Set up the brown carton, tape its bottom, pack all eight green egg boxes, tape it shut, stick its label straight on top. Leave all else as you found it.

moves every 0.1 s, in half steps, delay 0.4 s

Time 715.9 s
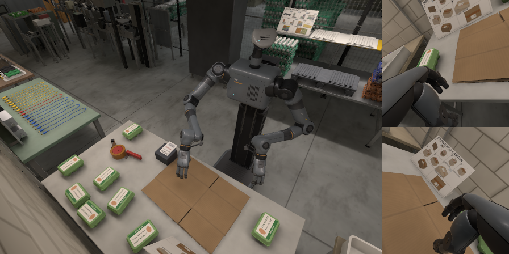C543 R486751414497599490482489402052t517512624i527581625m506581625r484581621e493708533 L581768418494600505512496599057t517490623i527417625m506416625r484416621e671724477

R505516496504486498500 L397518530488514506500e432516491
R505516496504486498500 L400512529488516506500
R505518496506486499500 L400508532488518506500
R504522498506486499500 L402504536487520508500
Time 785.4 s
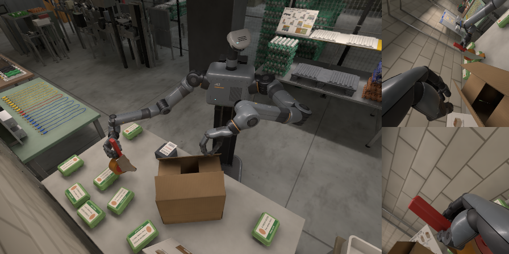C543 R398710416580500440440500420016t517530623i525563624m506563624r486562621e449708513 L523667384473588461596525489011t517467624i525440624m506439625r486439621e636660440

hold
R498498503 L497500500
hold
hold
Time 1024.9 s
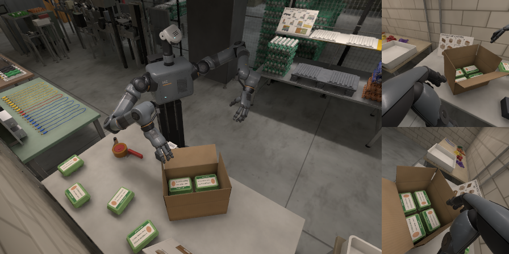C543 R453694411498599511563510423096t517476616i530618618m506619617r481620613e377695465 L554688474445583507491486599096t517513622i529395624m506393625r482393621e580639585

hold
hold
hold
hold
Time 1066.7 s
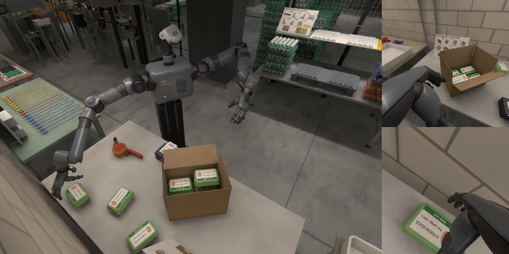C543 R316762397517597519437525427096t516470614i531622612m506624614r480623611e349680488 L553688473445583508493486599096t517513622i529395624m506393625r482393621e580639582

hold
hold
Rt500502501i500499501m500498502r500497502
Rt501510504i499494505m500492506r501491506
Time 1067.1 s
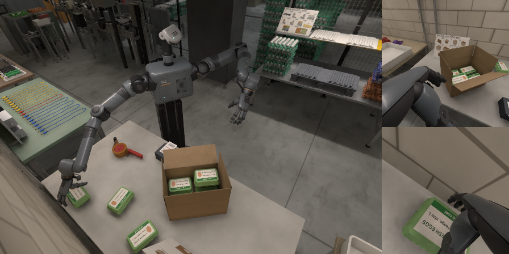C543 R317777396517597519436525427096t516470614i531622612m506624614r480623611e356690483 L553688472445583508493486599096t517513622i529395624m506393625r482393621e580639582

Rt501513506i499490507m500488508r501488508
Ri499489508m500488508r501488507
Ri499488507m500488506r501488505
Ri499488506m500488503r501489503
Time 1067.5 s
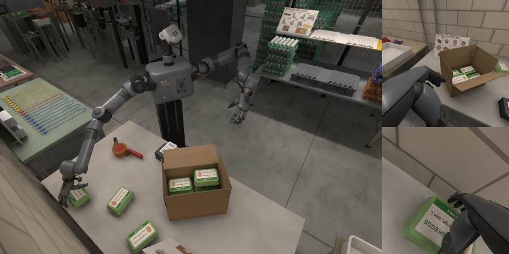C543 R317779396517597519436525427096t516470614i531622613m506623614r480623611e357691483 L553689472445583508493486599096t517513622i529395624m506393625r482393621e580639582

Ri499486503m500488501r501490501
Rt499502501i499489501m500488500r501489500
Rt499506503i500504499m500488500r500501500
Rt499511503m500495500
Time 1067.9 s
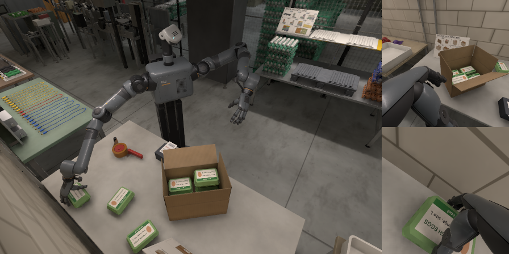C543 R317778396517597519436525427096t517483620i530611621m506609623r482608620e357691483 L553689472445583508493486599096t517513622i529395624m506393625r482393621e580639582

R502498501t500506502i499494501m500499500r500499500
Rt501517504i498481502m500496500r500498500
Rt501527506i498477502m500490500r500496501
Rt501531506i499482501m500488500r500495501
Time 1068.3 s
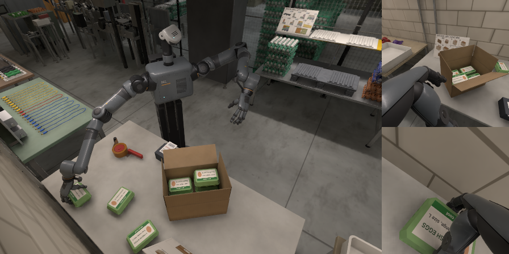C543 R317778396517597519436525427096t517484621i528599624m506596625r483597621e357691483 L553688472445583508493486599096t517513622i529395624m506393625r482393621e580639582

Ri499483501r500496500
Ri499482501r500497500
Rt501527503i499482501r500496500
hold
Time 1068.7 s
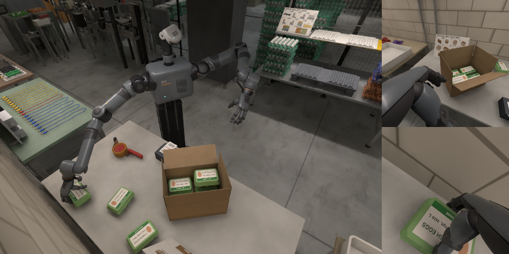C543 R317778396517597519436525427095t516485620i528596625m506597625r483598621e356691483 L553688472445583508493486599096t517513622i529395624m506393625r482393621e580639582

hold
hold
Rm500489499r500495500
hold
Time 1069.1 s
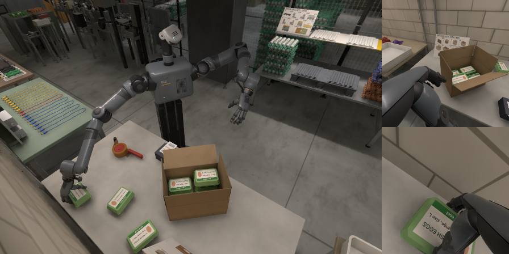C543 R317778396517597519436525427090t517490622i528596625m506596625r483597621e357691483 L553689472445583508493486599096t517513622i529395624m506393625r482393621e580639582

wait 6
R500474500
R504450498t502525504i499483501m500490500r500495501
R528432486504492495500
R558426476508486489500
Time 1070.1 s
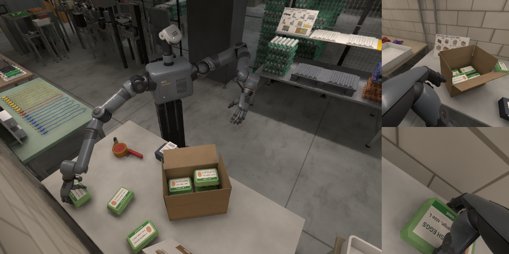C543 R317778396516597518436525427089t517489622i528595625m506595624r483596621e356691483 L553688472445583508493486599096t517513622i529395624m506393625r482393621e580639582

R574420476508486489500
R579420482506488492500
R580422490505490494500i499483501r500496500e481448506
R579420495505492494500
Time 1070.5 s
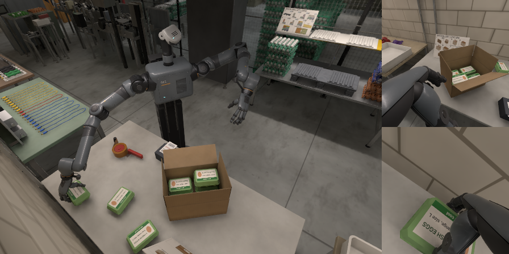C543 R319771395517596520438526426090t517489622i528595625m506595625r483596621e353687485 L553688472445583508493486599096t517513622i529395624m506393625r482393621e581639582

R581420496505492494500
R582422494504492495500
R584424496504492495500
R585426497504492495500t500525503i499483501r500496501
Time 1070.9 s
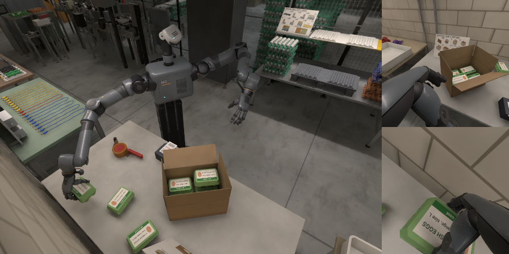C543 R336754391521594526447533422090t518489622i528595625m506595625r483596621e349677486 L553689472445583508493486599096t517513622i529395624m506393625r482393621e580639582

R585426497504492495500
R585426497504492495500
R587428498502492497500
R587430498502492497500i500483501r499497500
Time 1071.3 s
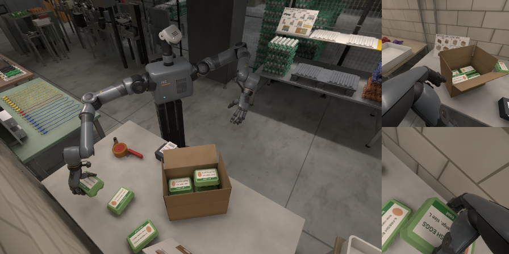C543 R353739391522593530453537420090t518489622i528595625m506595625r483596621e348668486 L553688472445583508493486599096t517513622i529395624m506393625r482393621e580639582

R587432498502492497500
R590432498502492497500
R590436498502492497500
R591438499502492497500i500483501r499496500
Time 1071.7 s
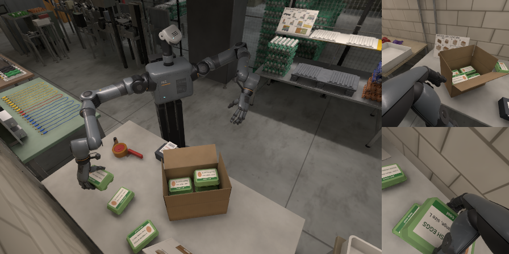C543 R372723390522592533458540418089t517489622i528595625m506596625r483596622e349664484 L553688472445583508493486599096t517513622i529395624m506393625r482393621e580639582

R594440498501490498500t500524504i500483501r499496500
R594442498501490498500i500483501r499496501
R596444500501492498500i500483501r499495501
R597448498501492498500i500483501r499495501
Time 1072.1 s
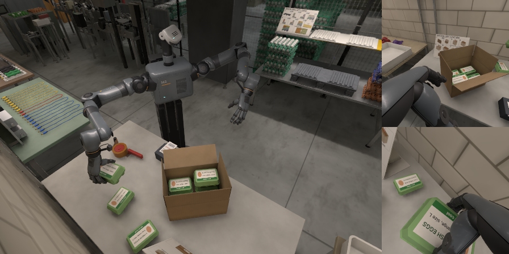C543 R391710390522591536464542417089t517489622i528595625m506596625r483596621e353665477 L553689472445583508493486599096t517513622i529395624m506393625r482393621e580639582

R598452497501490498500i500483501r499496500
R600454498501488498500i500483501r499497500
R602460497498490499500t501524504i500483501r499497500e559486455
R604466499498490499500i500483501r499496500e559476459
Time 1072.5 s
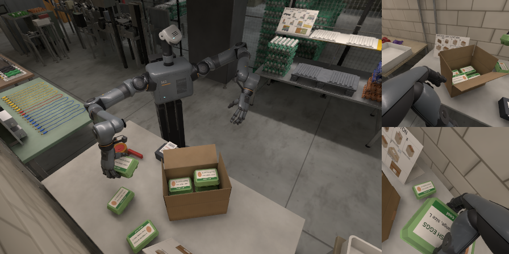C543 R412697390520590538470543415090t516489622i528595625m506596625r483596622e361667468 L553689472446583508493486599096t517513622i529395624m506393625r482393621e580639582

R605472497498488499500i500483501r499496501e565480461
R607480498498486499500i500483501r499495501
R608492497497486500500i500483501r499495501
R608506497496486502500t502523504i500483501r499497500
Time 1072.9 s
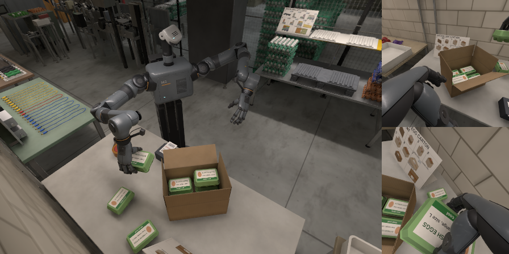C543 R433688389517590540477543413090t516489622i528595625m506596625r483596621e374667457 L553688472445583508493486599096t517513622i529395624m506393625r482393621e580639582

R604524496494484501500i500483501r499497500
R597540498494482501500i500483501r499497500
R583560500492482501500i500483501r499496500
R568576504489482502500i500483501r499496500
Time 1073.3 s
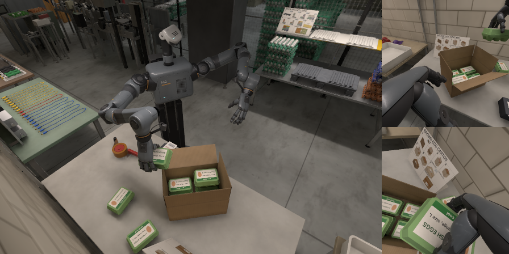C543 R457685389513591540485542410090t516489622i528595625m506596625r483596622e390664449 L553689472445583508493486599096t517513622i529395624m506393625r482393621e580639582

R543590513486480505500i500483501r499496500
R519592522484478505500i500483501r499496501e480540510
R494568531485480504500i500483501r499496501e458532513
R479532534488486503500i500483501r499496501e452522514
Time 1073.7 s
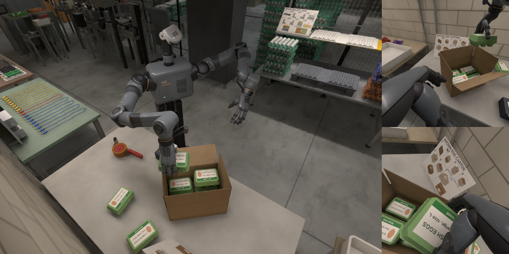C543 R478693388506592538497538407090t517489622i528595625m506595625r483596621e405667446 L553689472445583508493486599096t517513622i529395624m506393625r482393621e580639582

R483510522492492501500i500483501r499497500e468510509
R494500508t500523503i500483501r499497500e488500503
Ri500483501r499497500
Ri500483501r499496500
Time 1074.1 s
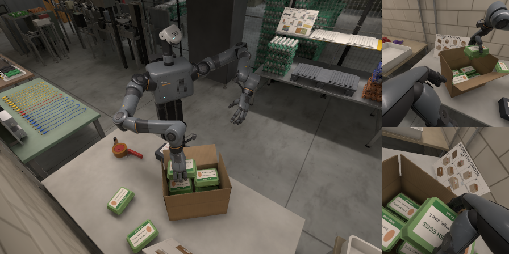C543 R483712392498596528510528404090t517489622i528595625m506595625r483596622e402675447 L553689472445583508493486599096t517513622i529395624m506393625r482393621e580639582

Ri500483501r499496500
Ri500483501r499496500
R496494502i500483501r499496501
Ri500483501r499495501
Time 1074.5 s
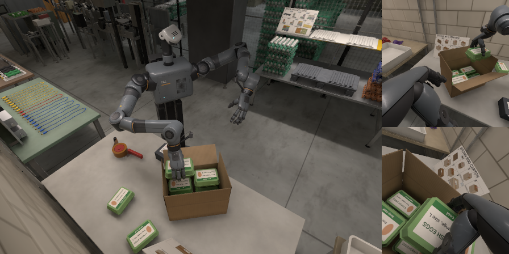C543 R481713395497597524513524404090t517489622i528595625m506595625r483596621e398676449 L553688472445583508493486599096t517513622i529395624m506393625r482393621e580639582

Ri500483501r499496501
Ri500483501r498497500
Ri500483501r498497500
Rt500522503i500483501r498497500
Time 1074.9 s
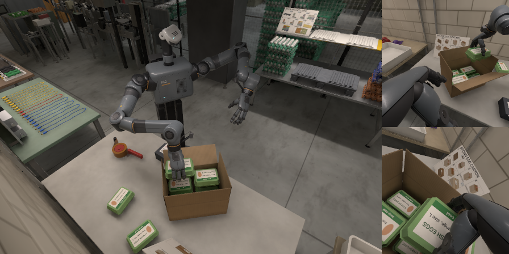C543 R481713395497597524513524404090t517489622i528595625m506595625r483596621e398676449 L553689472445583508493486599096t517513622i529395624m506393625r482393621e580639582

Ri500483501r498496500
Ri500483501r498496501
Ri500483501r498496501
Ri500483501r498496501
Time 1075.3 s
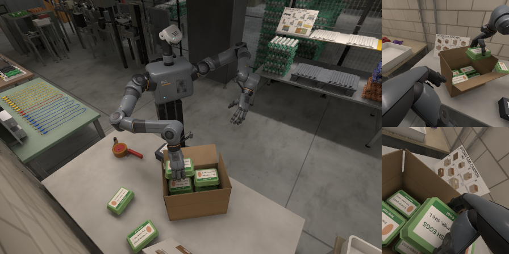C543 R480713395497597524513524404089t517489622i528595625m506595625r483596621e398676449 L553689472445583508493486599096t517513622i529395624m506393625r482393621e580639582

Ri500483501m499490500r498497500
Ri500483501m499490500r498497500
Ri501483501m499490500r498497500
Rt500521503i501482501r498496500
Ri501482501r498496500
Ri501482501r498496500
Ri501483501r498496501
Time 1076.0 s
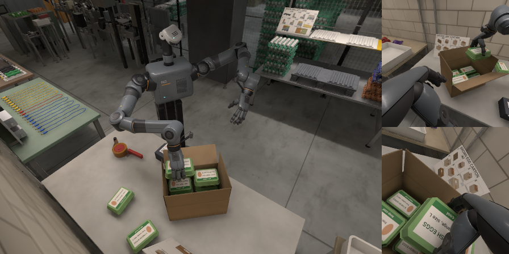C543 R480713395497597524513524404089t517489622i528595625m506595625r483596621e398676449 L553689472445583508493486599096t517513622i529395624m506393625r482393621e580639582

Ri501483501r498495501
Ri501482501r498495501
Ri501482501r498497500
Ri501482501r498497500
Ri501482501r498497500
Ri501482501r498496501
Ri501482501r498496501
Ri501482501r498496501
R498514503i501482501r498497500
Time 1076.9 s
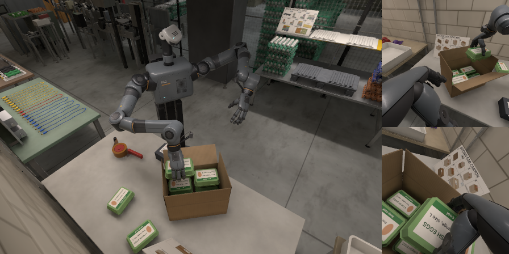C543 R480713395497597524513524404089t517489622i528595625m506595625r483596621e398676449 L553689472445583508493486599096t517513622i529395624m506393625r482393621e580639582

R494546508i501482501r498497500
R490572510i501482501r498497500
R491578508i501482501r498496500
R490580513i501482501r498496500
R486582522i501482501r498496500
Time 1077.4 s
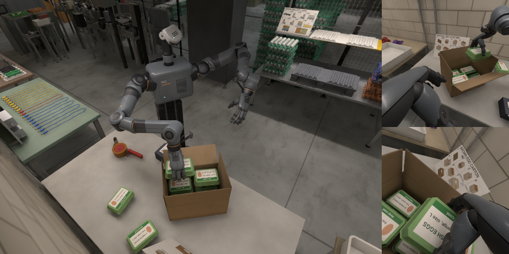C543 R480714395497597524513524404089t517489622i528595625m506595625r483596622e398677449 L553689472445583508493486599096t517513622i529395624m506393625r482393621e580639582

R486582522i501482501r498496501e482530517
R492572511i501482501r498496501e494522511
R498566503i501482501r498496501e504520508
R500566500i501482501m499490499r498497500
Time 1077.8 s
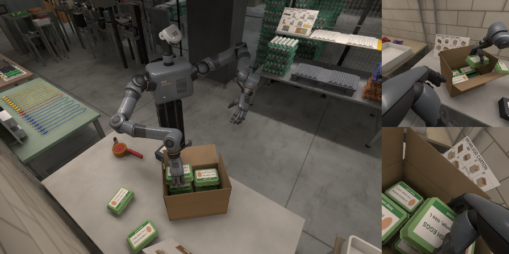C543 R478732397497597524513524404089t517489622i528595625m506595625r483596621e395684452 L553689472445583508493486599096t517513622i529395624m506393625r482393621e580639582

R499560502i501482501m499490499r498497500
R500544503500498500500i501482501r498497500
R500528503i501482501m499490500r498496500
R500510500500500500500i501482501m499490500r498496501
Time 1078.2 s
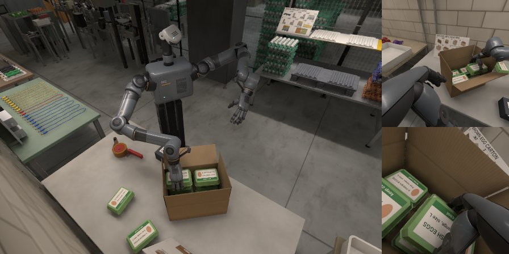C543 R476751400497597524513525404089t517489622i528595625m506595625r483596622e394691455 L553688472445583508493486599096t517513622i529395624m506393625r482393621e580639582

R500502500t500510502i501491501m500495500r499498500
Rt499500500i500501500m500500499r500501500
Rt500499500m500501500
Rt500499500i500501500m500501500r500502500
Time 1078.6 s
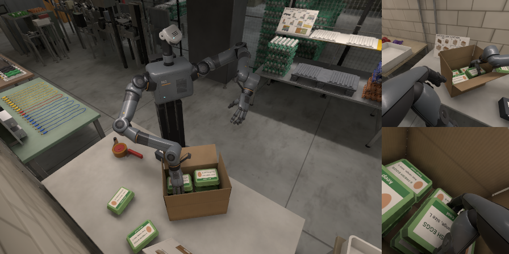C543 R477760400496597524514525404089t517489622i528595625m506595625r483596621e395694456 L553689472445583508493486599096t517513622i529395624m506393625r482393621e580639582

Rt500499500i500501500m500502500r500502500
Rt500499500i500502500m500502500r500503500
Rt500497499i501507499m500510500r499508500
Rt501494497i501512497m500512498r499511498
Rt501495497i501509497
